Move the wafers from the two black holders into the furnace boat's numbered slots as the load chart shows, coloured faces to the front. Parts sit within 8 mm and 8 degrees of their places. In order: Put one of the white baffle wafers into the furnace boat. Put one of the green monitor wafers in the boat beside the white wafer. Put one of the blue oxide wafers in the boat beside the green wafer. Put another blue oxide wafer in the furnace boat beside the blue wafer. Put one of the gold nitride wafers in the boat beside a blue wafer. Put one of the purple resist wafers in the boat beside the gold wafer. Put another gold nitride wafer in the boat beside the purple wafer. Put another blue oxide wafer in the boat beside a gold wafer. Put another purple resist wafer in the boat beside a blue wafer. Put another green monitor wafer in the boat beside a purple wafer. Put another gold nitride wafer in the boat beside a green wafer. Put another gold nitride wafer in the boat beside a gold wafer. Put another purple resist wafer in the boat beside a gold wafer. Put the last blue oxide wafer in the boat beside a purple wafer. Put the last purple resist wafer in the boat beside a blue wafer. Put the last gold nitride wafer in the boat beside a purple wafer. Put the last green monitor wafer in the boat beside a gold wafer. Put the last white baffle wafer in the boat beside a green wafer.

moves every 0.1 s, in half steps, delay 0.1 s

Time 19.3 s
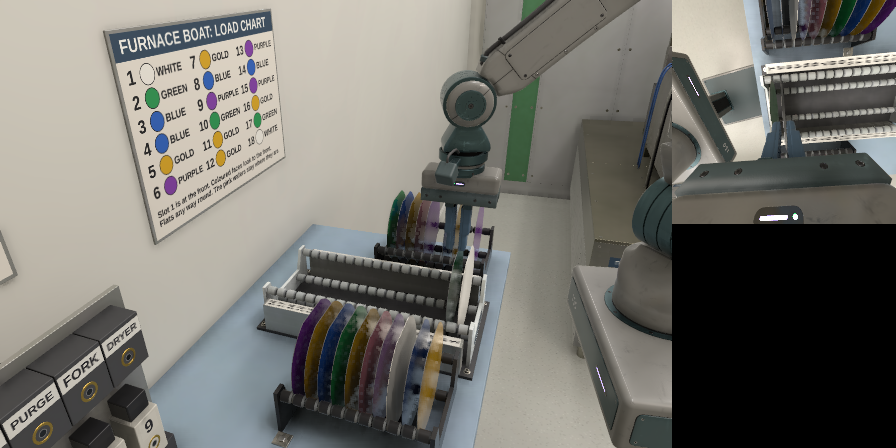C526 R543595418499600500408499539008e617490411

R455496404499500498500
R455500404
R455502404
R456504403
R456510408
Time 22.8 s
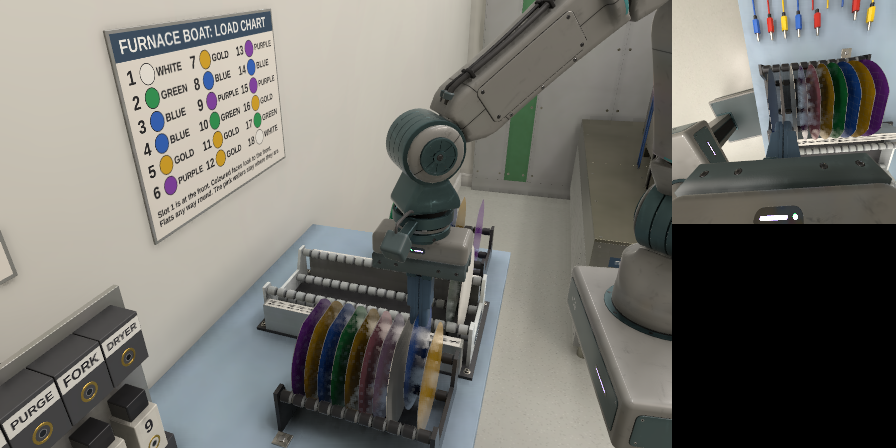C526 R523596377499600500408499539000e597495395

R517402543
R519408553
R525426570
R529446583
R534472594
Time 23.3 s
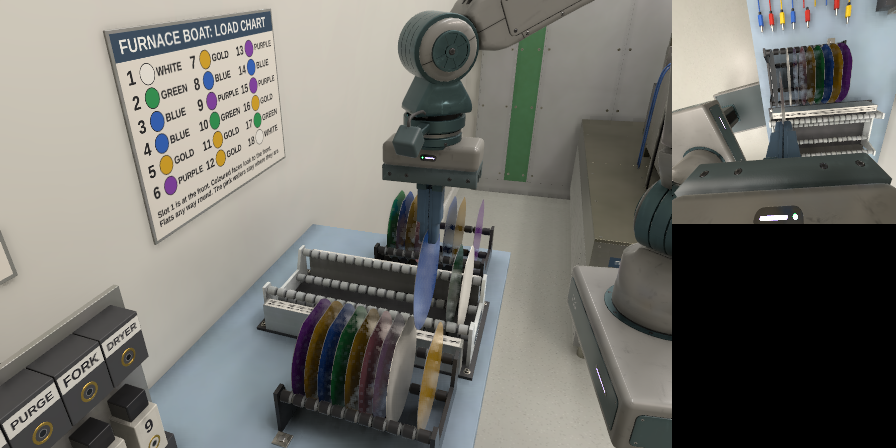C526 R528573389499600500408499539000e610491404

R536492598
R535520596
R532540591
R529564579
R525578565
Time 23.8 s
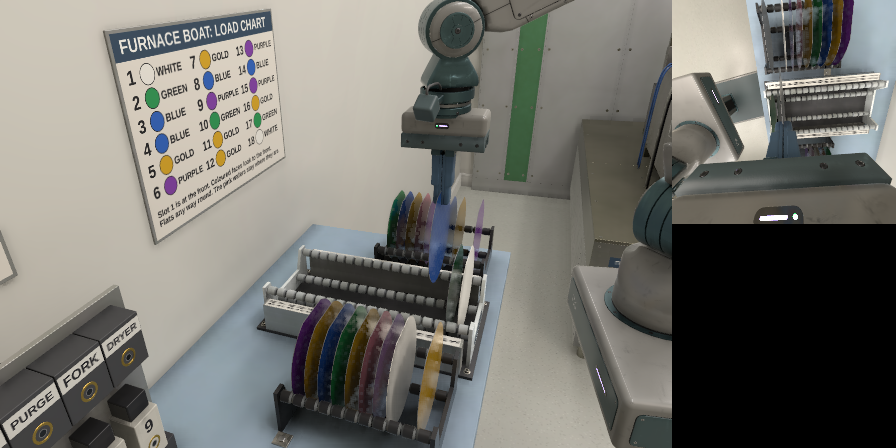C526 R537574413500600500408500539000e620489412

R520588548
R514588535501500502500
R510576522
R507558510
R502536504
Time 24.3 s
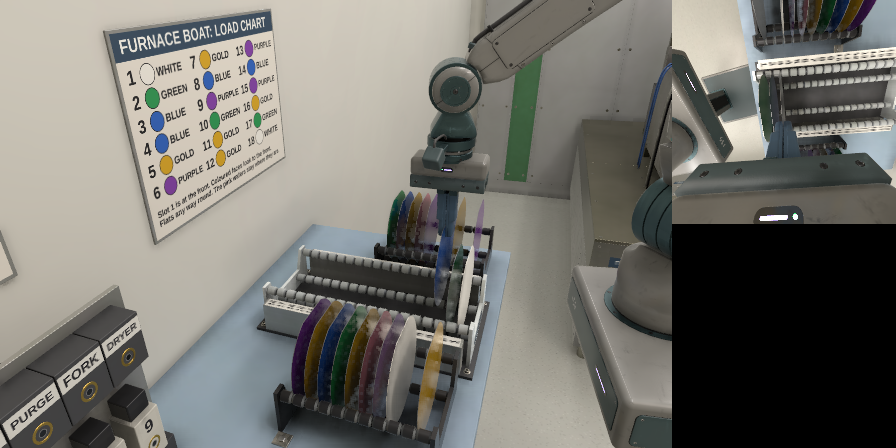C526 R541594424499600500408499539000e614490411

R501518502
R500506500
hold
R500500500
hold
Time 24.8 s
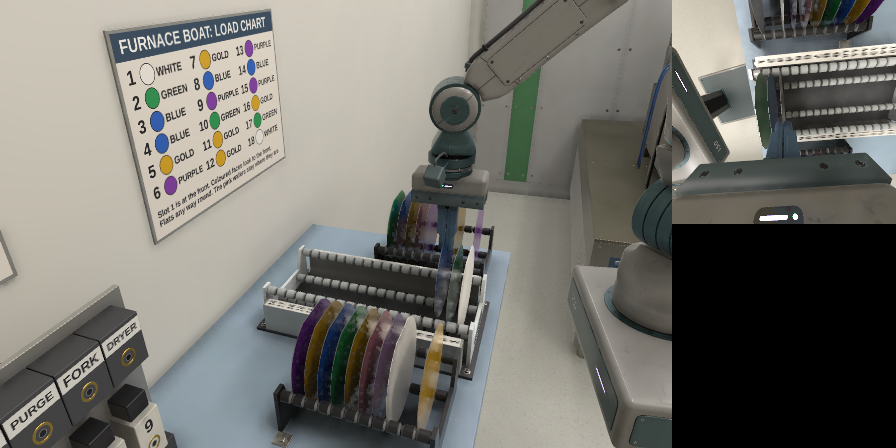C526 R542599425499600500408499539000e611490410

hold
R500516500
R500532500
R500536500
R500526500
hold
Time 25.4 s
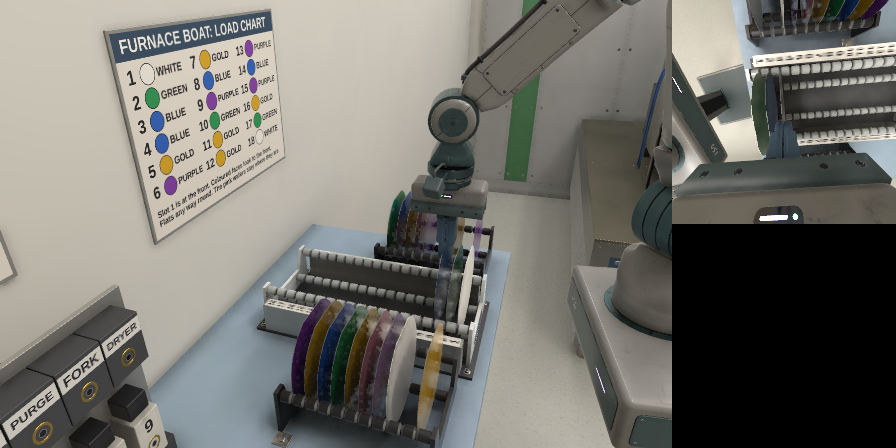C526 R541604425499600500408499538000e608491409

hold
hold
R500502500502500499510
R500502500502500499509
R501502502500500500500
hold
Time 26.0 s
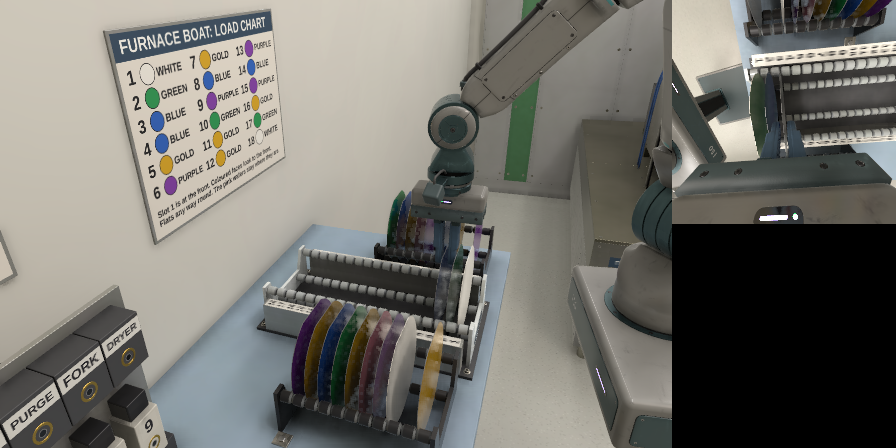C526 R542606425499600501408499538008e606491409

hold
hold
R497474499
R499450503
R508436527
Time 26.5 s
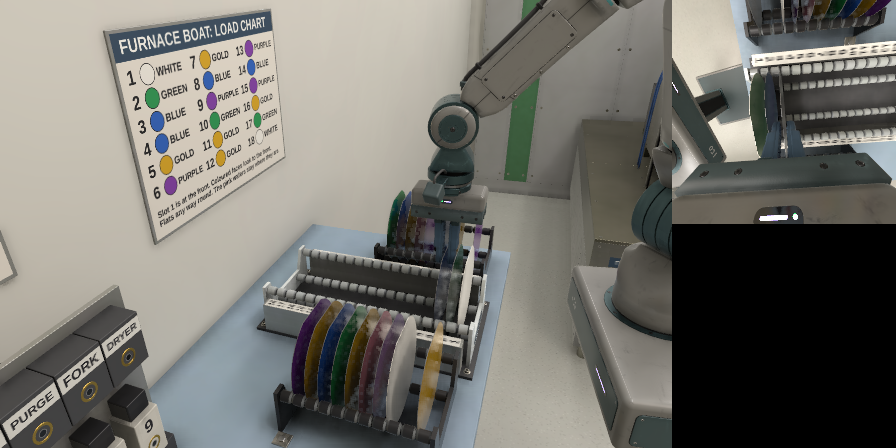C526 R541605425499600501408499539008e608491409

R517444556
R520462583
R525482599
R527494604
R528498606
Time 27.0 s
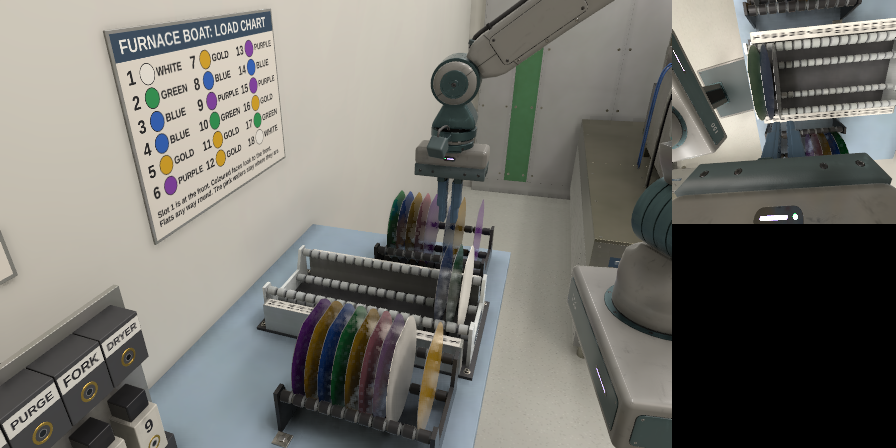C526 R545593440499600500408499539008e616490413

R526502607
R525504605499500498500
R526512600e447510509
R523518590e443512510
R519526571e448512510
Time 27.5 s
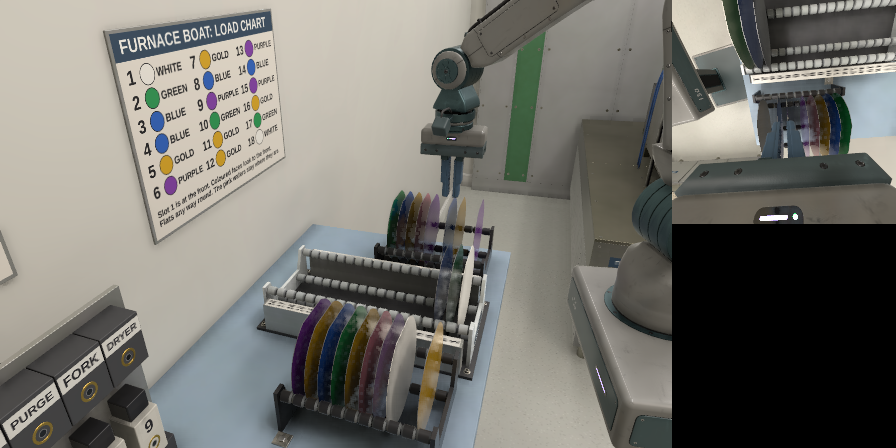C526 R552594466500600499408500539008e607491416

R515530548
R507524525
R502516510
hold
hold
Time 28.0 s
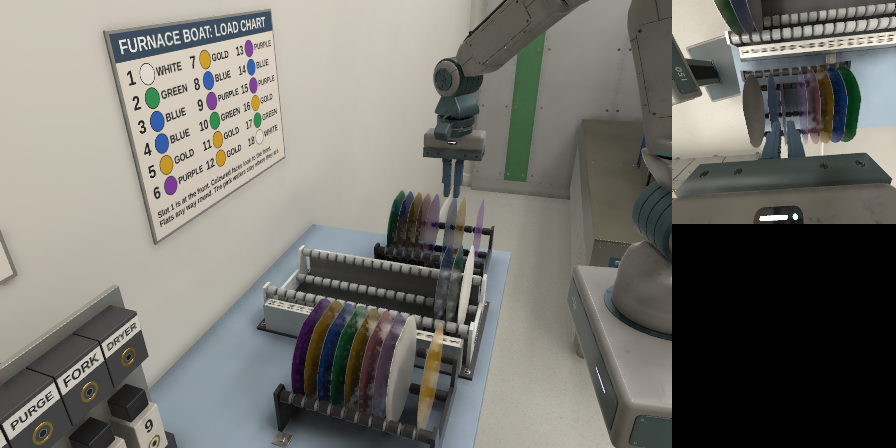C526 R555600477500600499408500539008e598494418

hold
R500522500
R502540499
R502544499
R500530500
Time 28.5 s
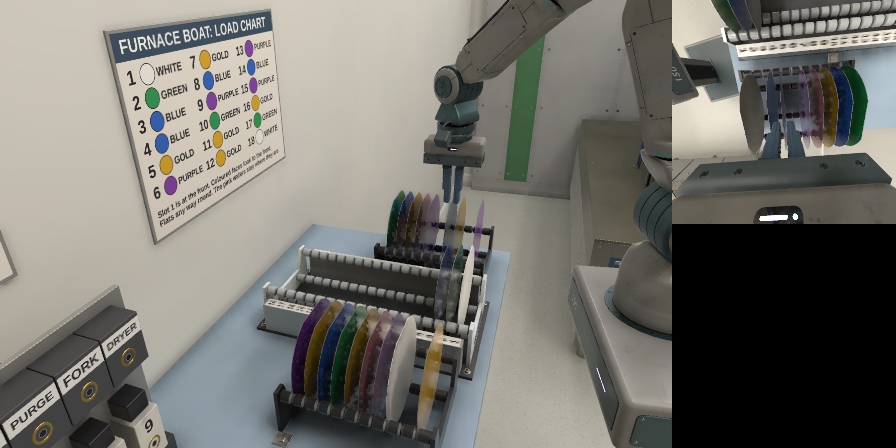C526 R555604477500600499408500539008e595495419

R500516500
hold
hold
R502500499500500500492
hold
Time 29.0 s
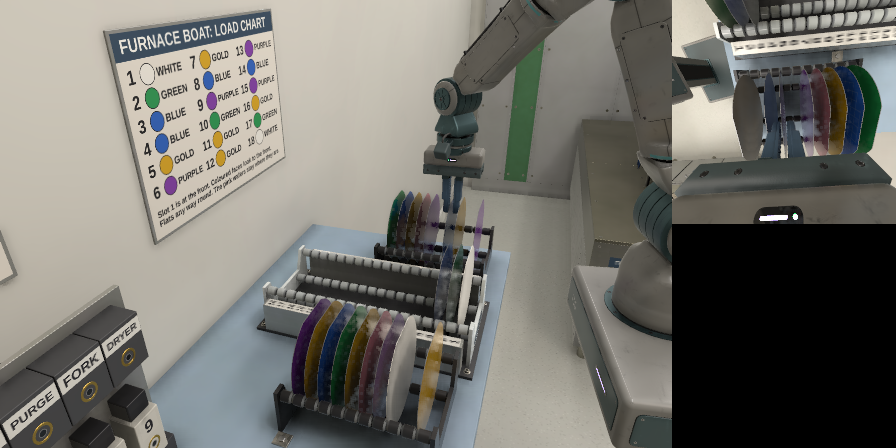C526 R555608477500600500408500539008e592496420

R500500500
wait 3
R499482498
R497462493
R493432484
R488412474
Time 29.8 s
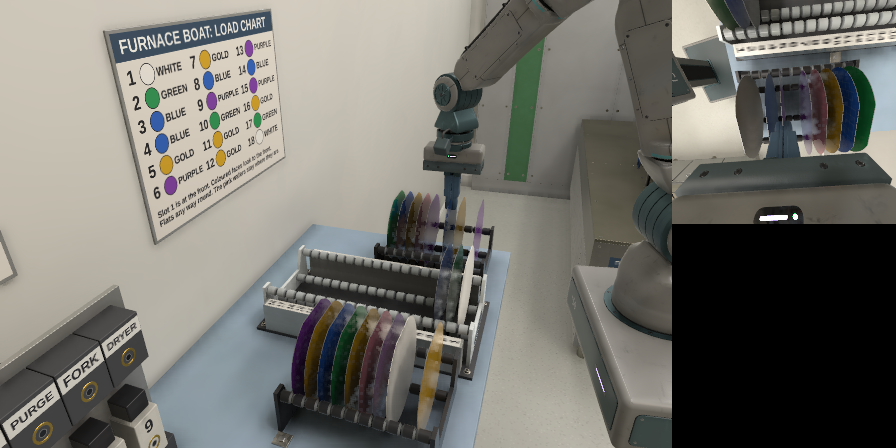C526 R555605476500600500408500539000e595495419

R484396465
R483392457
R476396443
R472410427498500501500
R468436409
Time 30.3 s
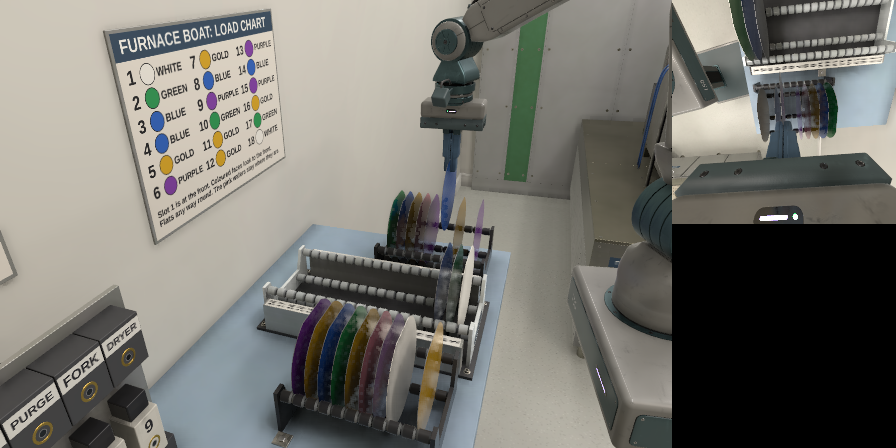C526 R551580467500600500408500539000e614490415

R466464395
R465496389500500500500
R465524389
R467556403
R470578419
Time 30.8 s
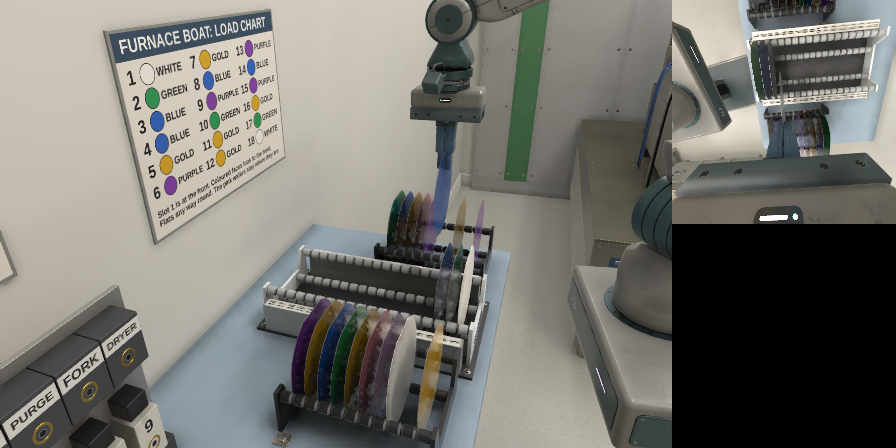C526 R543573442499600500408499539000e622489414

R477594440
R483596457
R491584475
R495566489
R498540496501500502500
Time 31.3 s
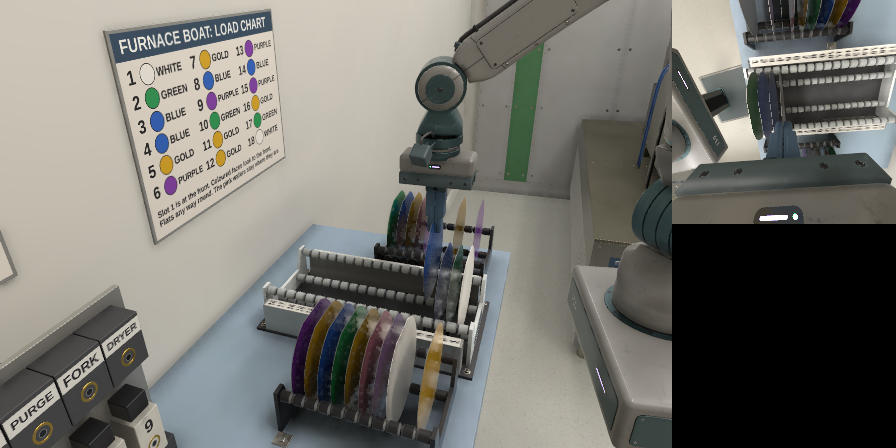C526 R537594427500600500408500539000e610491410

R500520500
R500508500
hold
hold
hold
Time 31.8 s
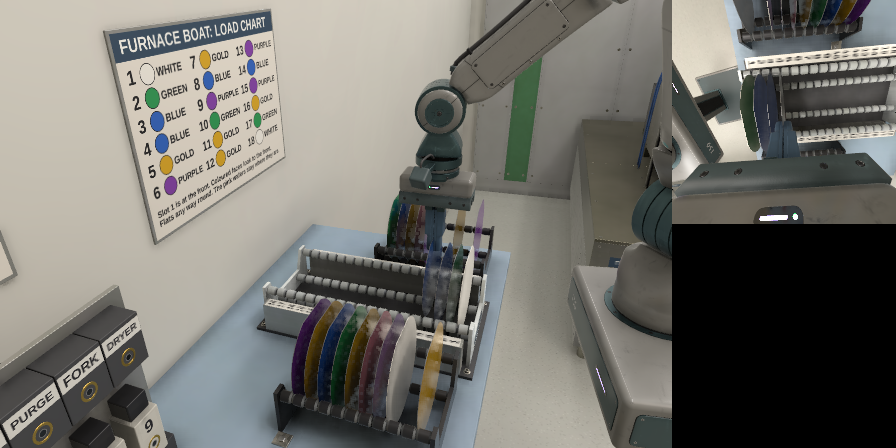C526 R537600426499600500408499539000e606491409

R501516502
R501532502
R501536502
R500524500
R500512500
hold
